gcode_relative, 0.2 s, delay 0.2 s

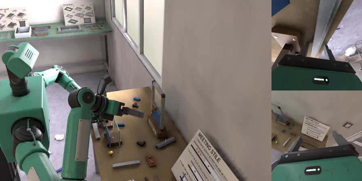R 472 -368 635, 83 17 -54, 41 -84 36, 110. L 407 437 19, -2 44 -90, -100 -1 1, 52. Base. Camera 259 -1249 1253, 22 84 -50, 97 -26 -1

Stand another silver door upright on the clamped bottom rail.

G4 P0
